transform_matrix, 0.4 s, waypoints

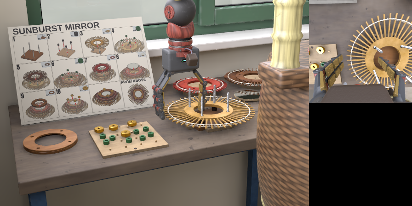R 444 224 44, 0 0 -100, 10 -99 0, 112. Camera -647 569 474, 92 -23 -33, -25 -97 -3
matrix: 0.995 0.103 0.000 0.444 0.103 -0.995 0.000 0.224 0.000 0.000 -1.000 0.044; gripper: 0.112

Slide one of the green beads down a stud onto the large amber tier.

matrix: 0.995 0.103 -0.002 0.443 0.103 -0.995 -0.001 0.226 -0.002 0.001 -1.000 0.102; gripper: 0.072
